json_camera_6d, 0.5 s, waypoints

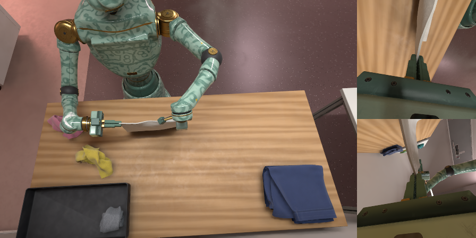R -279 23 935, 99 1 17, -4 -96 27, 2. L 10 8 946, -1 19 98, -6 -98 18, 4. Base. Camera 1108, 0 -36 -93
{"right": {"position": [-0.279, 0.023, 0.935], "rotation": [-0.167, 0.273, 0.947, -0.039, -0.962, 0.270], "gripper": 0.002}, "left": {"position": [0.010, 0.008, 0.946], "rotation": [-0.998, 0.062, -0.022, -0.065, -0.981, 0.185], "gripper": 0.004}, "base": [0.000, 0.000, 0.000]}

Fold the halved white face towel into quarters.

{"right": {"position": [-0.273, 0.073, 0.956], "rotation": [-0.171, 0.272, 0.947, -0.037, -0.962, 0.269], "gripper": 0.001}, "left": {"position": [0.016, 0.057, 0.969], "rotation": [-0.998, 0.062, -0.022, -0.065, -0.966, 0.250], "gripper": 0.006}, "base": [0.000, 0.000, 0.000]}
